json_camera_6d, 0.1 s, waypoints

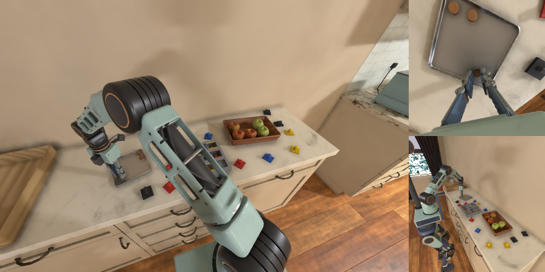R -393 174 701, 0 74 68, 96 20 -21, 19. Base. Camera 637, 0 -73 -68
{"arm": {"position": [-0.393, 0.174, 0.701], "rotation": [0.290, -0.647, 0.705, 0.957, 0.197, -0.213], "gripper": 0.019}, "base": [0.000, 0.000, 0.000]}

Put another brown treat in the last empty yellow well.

{"arm": {"position": [-0.391, 0.166, 0.693], "rotation": [0.297, -0.652, 0.697, 0.955, 0.204, -0.216], "gripper": 0.011}, "base": [0.000, 0.000, -0.001]}
